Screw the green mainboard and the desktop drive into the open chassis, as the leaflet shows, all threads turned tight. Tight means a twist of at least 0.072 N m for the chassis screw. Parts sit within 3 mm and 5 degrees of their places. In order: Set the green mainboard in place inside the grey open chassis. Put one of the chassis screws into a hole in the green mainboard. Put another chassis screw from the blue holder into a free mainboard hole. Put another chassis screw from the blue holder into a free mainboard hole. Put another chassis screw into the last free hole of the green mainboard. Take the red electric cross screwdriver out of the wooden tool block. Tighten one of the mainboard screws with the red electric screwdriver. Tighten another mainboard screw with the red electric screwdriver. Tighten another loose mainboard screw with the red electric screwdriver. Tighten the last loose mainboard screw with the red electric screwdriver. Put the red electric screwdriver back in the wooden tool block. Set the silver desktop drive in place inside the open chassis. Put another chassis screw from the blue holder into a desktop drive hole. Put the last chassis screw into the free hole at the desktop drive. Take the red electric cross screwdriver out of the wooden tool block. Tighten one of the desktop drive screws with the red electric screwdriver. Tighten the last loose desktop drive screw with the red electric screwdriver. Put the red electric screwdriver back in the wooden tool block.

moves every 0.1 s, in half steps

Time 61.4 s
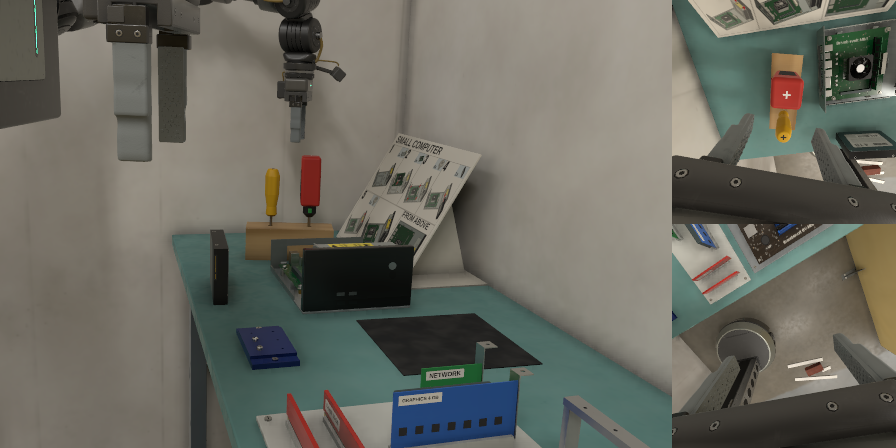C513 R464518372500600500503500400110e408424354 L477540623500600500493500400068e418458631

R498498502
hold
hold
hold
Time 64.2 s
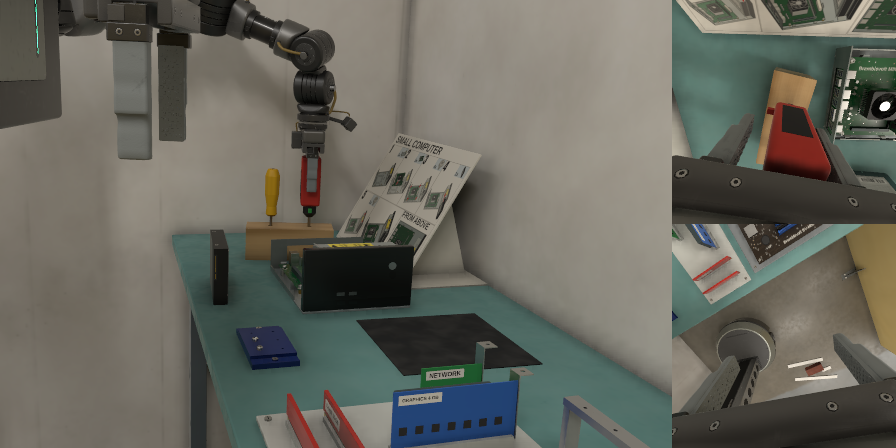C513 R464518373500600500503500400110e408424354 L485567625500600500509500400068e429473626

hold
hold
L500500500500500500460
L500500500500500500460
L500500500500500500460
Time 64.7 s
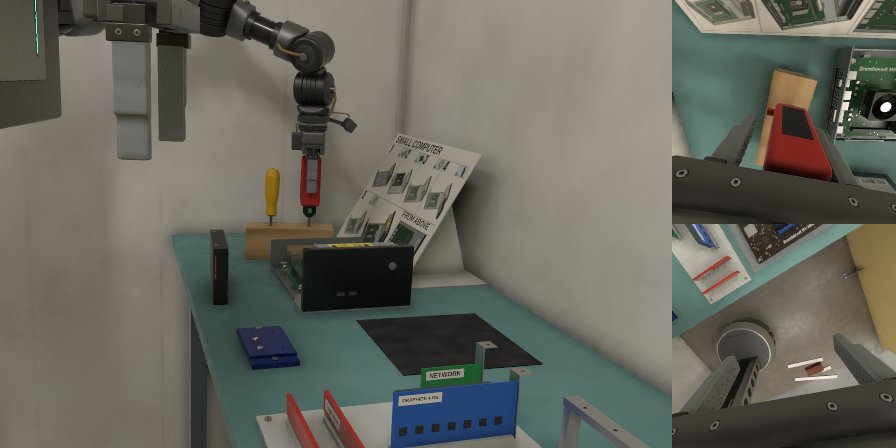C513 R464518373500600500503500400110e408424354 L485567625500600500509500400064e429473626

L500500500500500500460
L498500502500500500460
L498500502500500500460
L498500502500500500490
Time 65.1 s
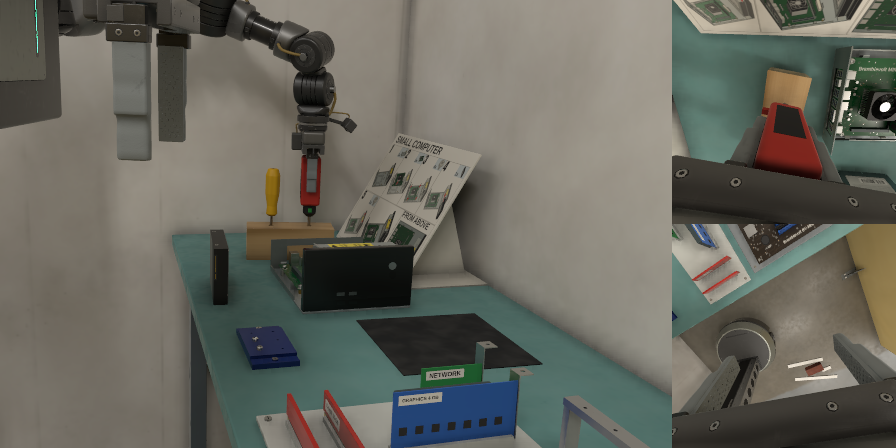C513 R464518373500600500503500400110e408424354 L485567625500600499509499400042e429473626

L498500500502500500490
L498500500502500500490
hold
hold
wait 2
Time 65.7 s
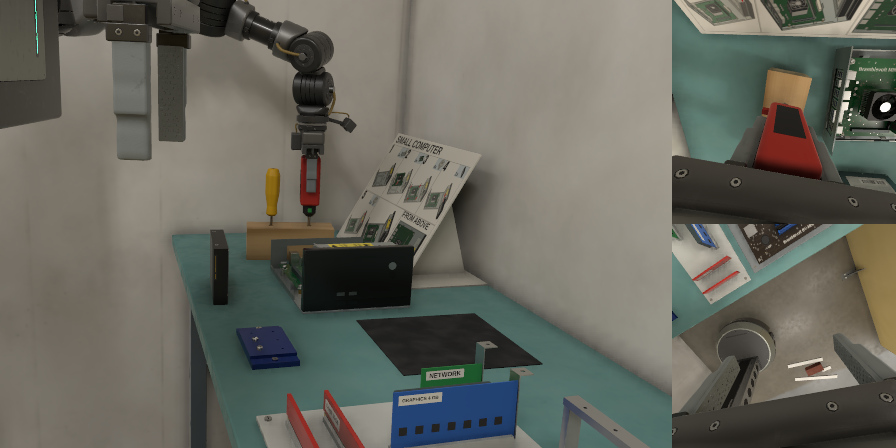C513 R464518373500600500503500400110e408424354 L485567625501600500509499400042e428473627

L500488500
L500474500
L500446500
L500424500e490456501
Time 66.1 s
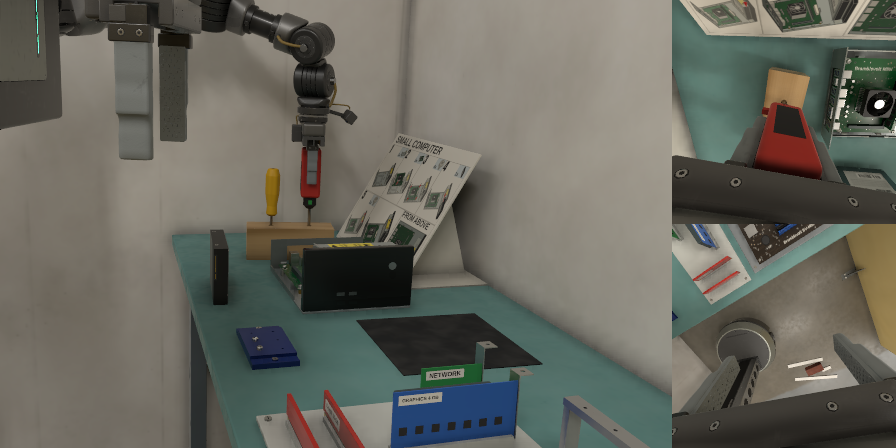C513 R464518373500600500503500400110e408424354 L485561625500600500509500400042e428471627

L498408498e490448499
L497406494e490448497
L494420474
L487436451500502500500
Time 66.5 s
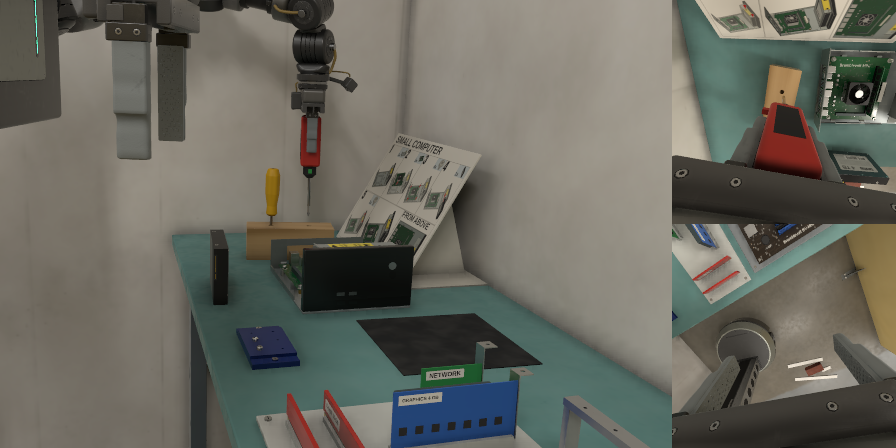C513 R464518373500600500503500400110e408424354 L485546623501600500509500400042e425461627

L481462423500504500500e494470497
L477486406500506500500e499472492
L472510396498506502500e509486489
L472524396498506500500e517504488
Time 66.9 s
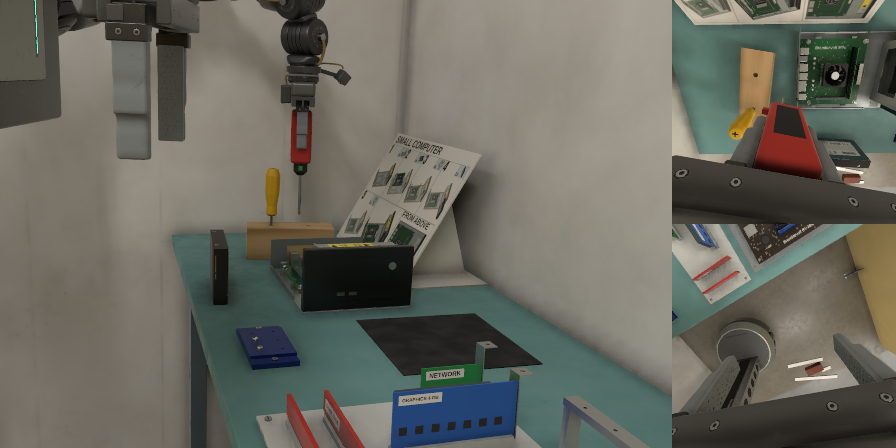C513 R464518373500600500503500400110e408424354 L479542604500600500505500400042e425456626

L472540400498506500500e523512486
L477548408498506500500e530520481
L481556429e531526483
L487558453500502500500
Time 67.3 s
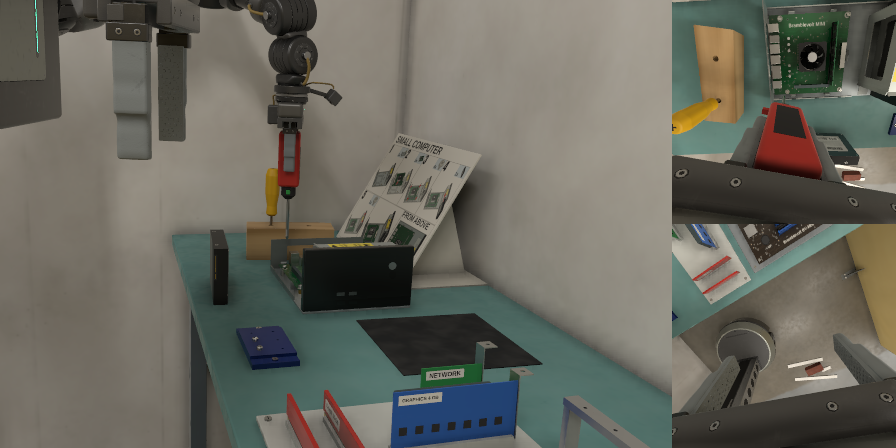C513 R464518373500600500503500400110e408424354 L475553587500600500502500400042e430460623

L494546478
L497530494
L500512500e500518504
L498502500e498512504
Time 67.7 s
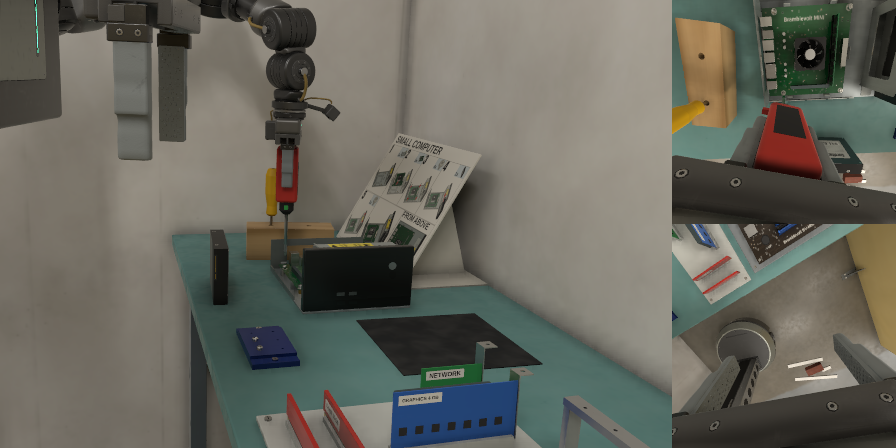C513 R464518373500600500503500400110e408424354 L475559585500600500502500400042e433464622

Le498504502
hold
hold
L500504500
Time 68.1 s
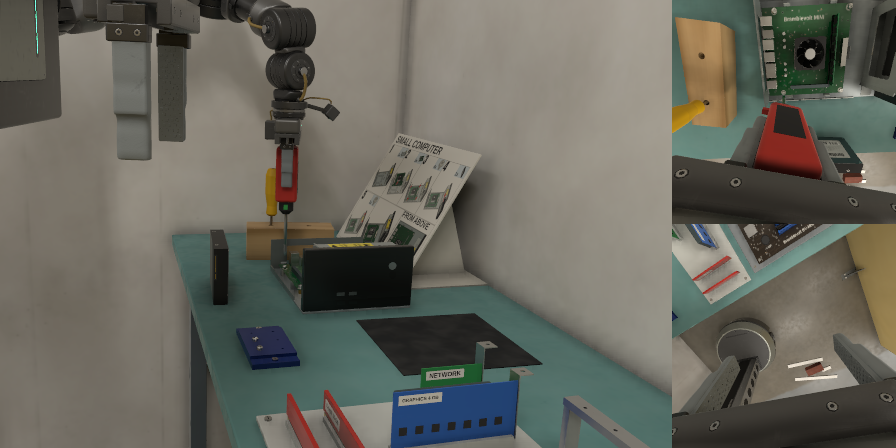C513 R464518373500600500503500400110e408424354 L475558585500600500502500400042e433465622

L500510500
L498518500
L498522502
L500520502
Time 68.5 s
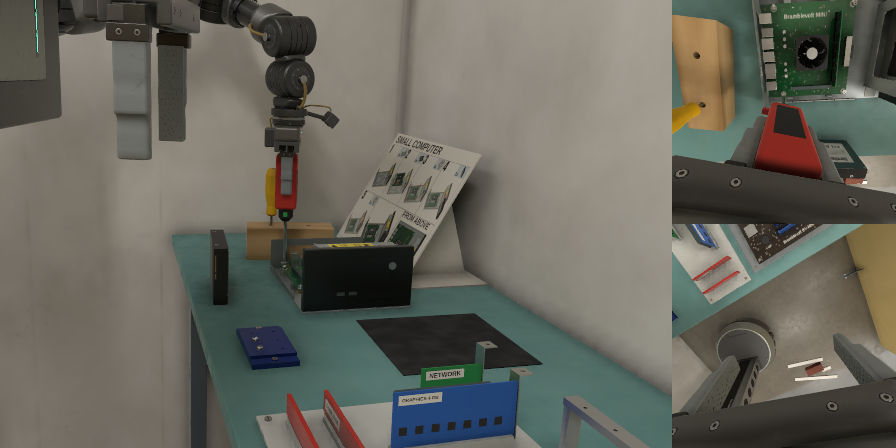C513 R464518373500600500503500400110e408424354 L475563586500600500502500400042e433467622

L500516500
L500514498
L500512498
L498512500
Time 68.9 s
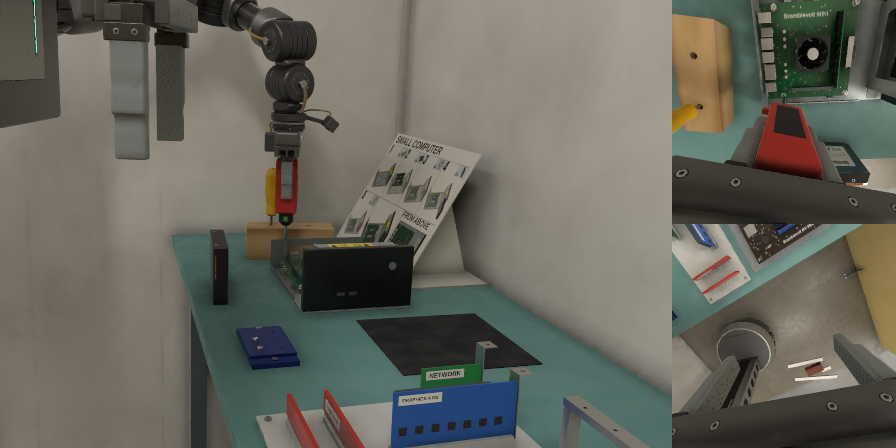C513 R463518372500600500503500400110e408424354 L475564585501600501502501400042e434468622

L500514502
L500516502
hold
hold
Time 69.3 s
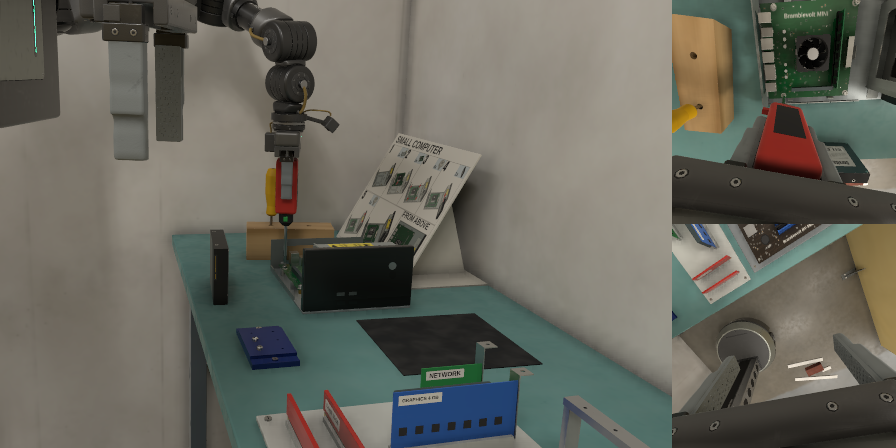C513 R463518372500600500503500400110e408424354 L475564585500600501502501400042e434469621

hold
hold
L500516502
hold
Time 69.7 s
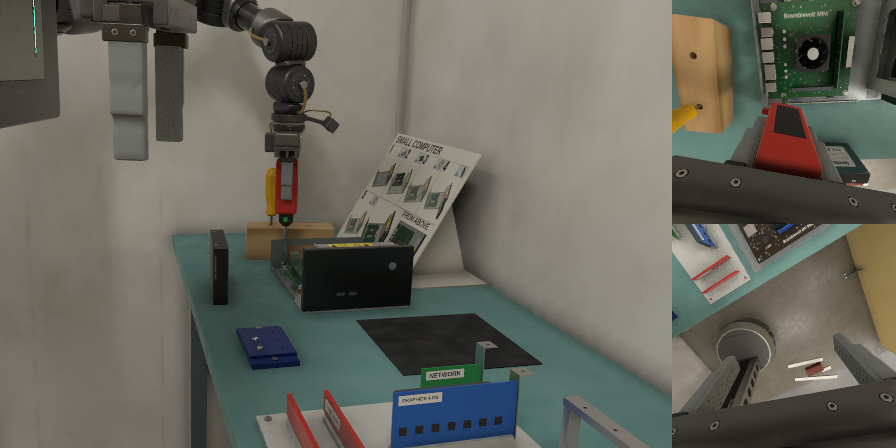C513 R463518372500600500503500400110e408424354 L475564585500600501502501400042e434469621

L498518502
hold
hold
hold
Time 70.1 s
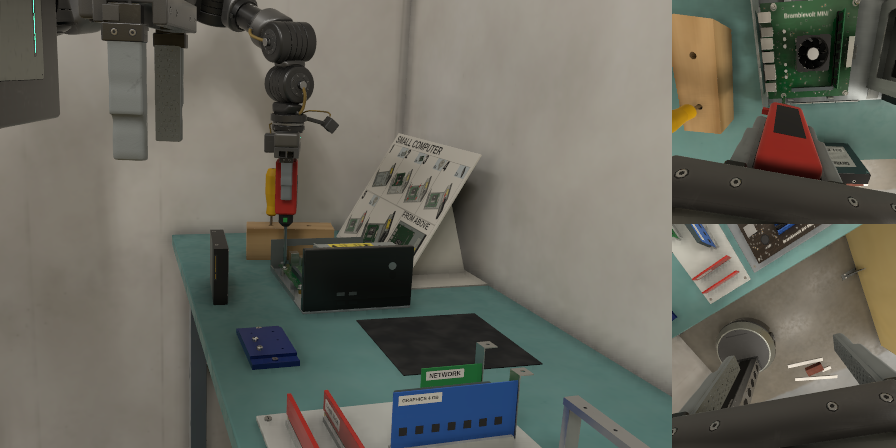C513 R463518372500600500503500400110e408424354 L475565585501600501502501400042e434469621

L500516502
hold
hold
hold
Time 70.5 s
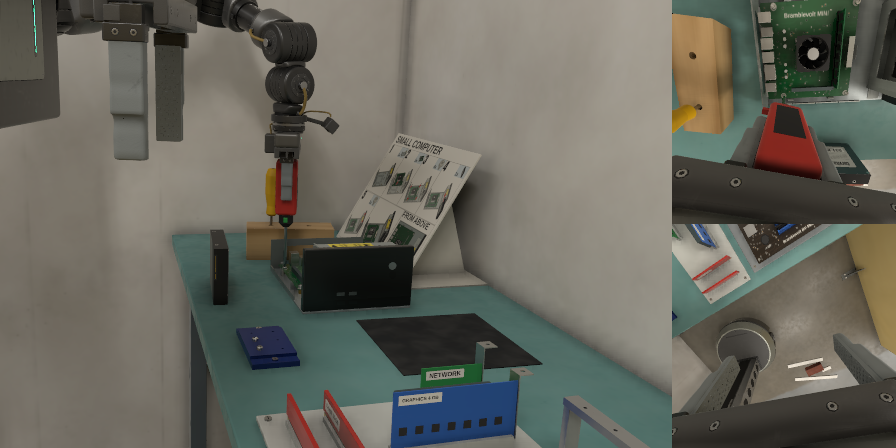C513 R463518372500600500503500400110e408424354 L475565585500600501502501400042e434469621

hold
hold
hold
hold
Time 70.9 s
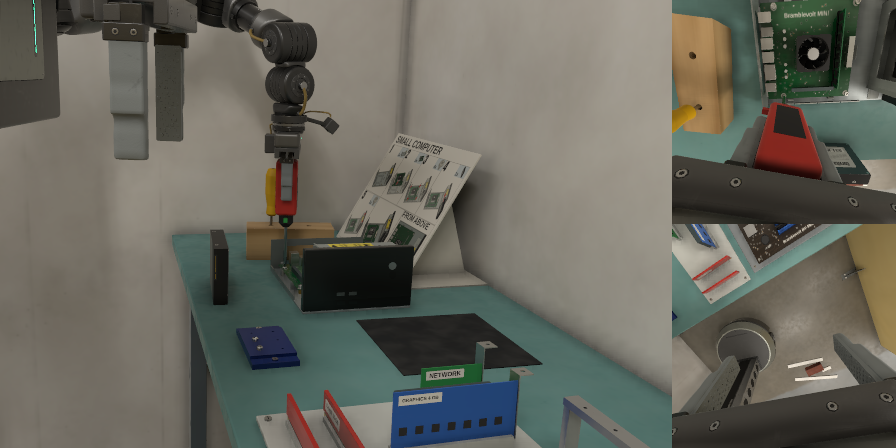C513 R463518372500600500503500400110e408424354 L475565585500600501502501400042e434469621

hold
hold
hold
L500512502498502500500
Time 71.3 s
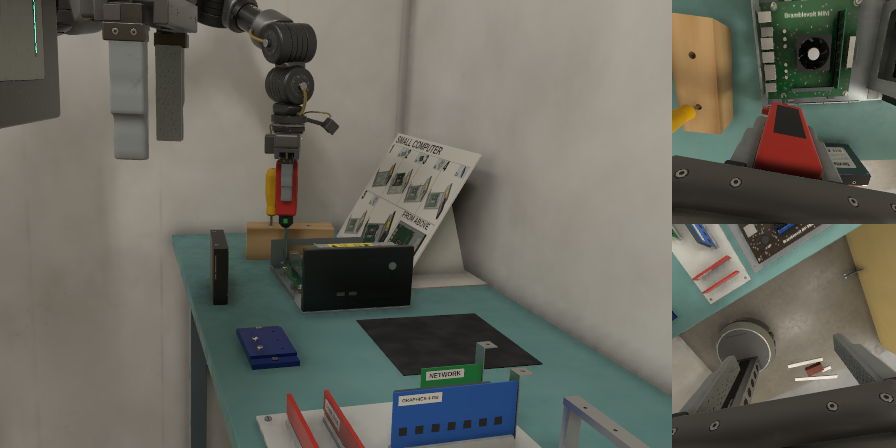C513 R463518372500600500503500400110e408424354 L475565585501600501502501400042e434469621

hold
hold
hold
hold
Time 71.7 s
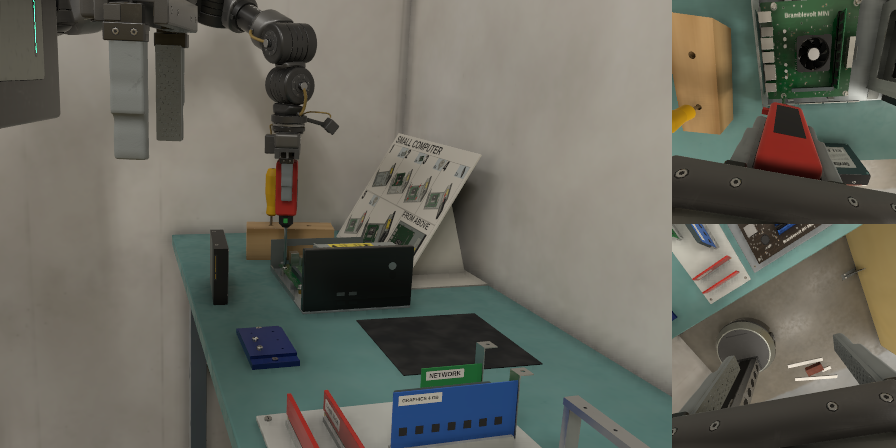C513 R463518372500600500503500400110e408424354 L475565586500600500502500400042e434469622

hold
hold
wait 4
L498508500
L498506500
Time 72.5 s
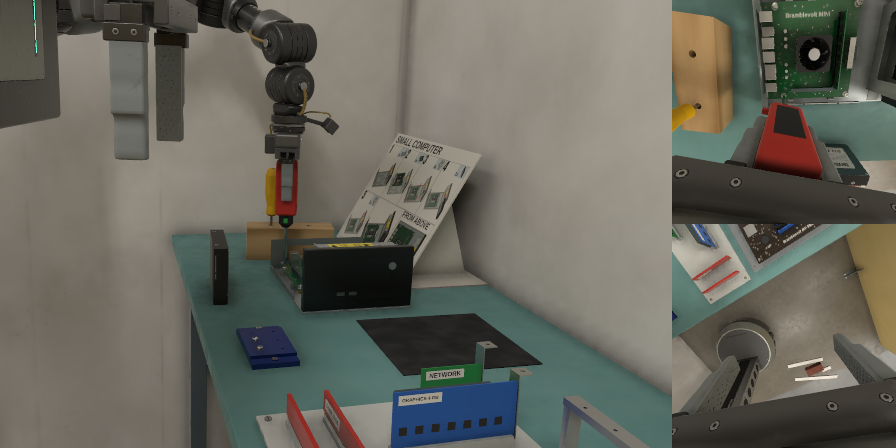C513 R463518372500600500503500400110e408424354 L475565586501600500503500400042e434469622

L500502500498498500500
L500498500498490500500
L500498500500480500500
L498496500500472500500
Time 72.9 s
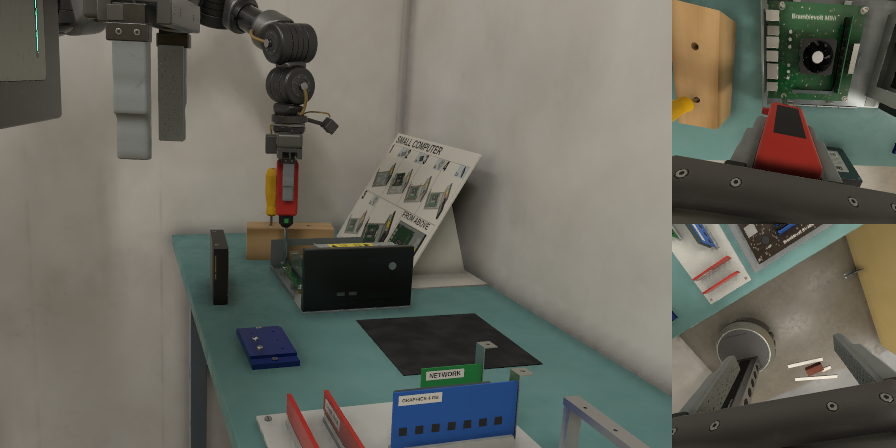C513 R464518373500600500503500400110e408424354 L475565586500600500514500401042e434469622

L498492500500474500500
L500486498500480500500
L500472498500490500500
L500460498e496472498
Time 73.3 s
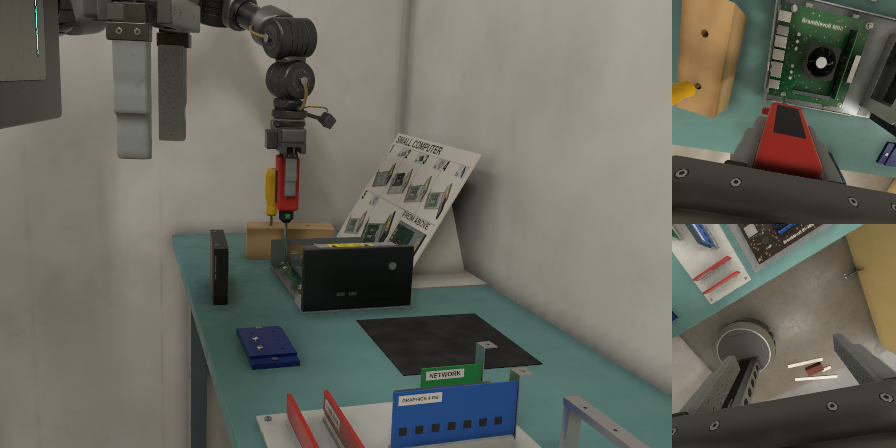C513 R464518373500600500503500400110e408424354 L475562586500600500525500403042e433469622

L501448492
L506444479500502500500
L515456448500506500500
L524476419500508500500
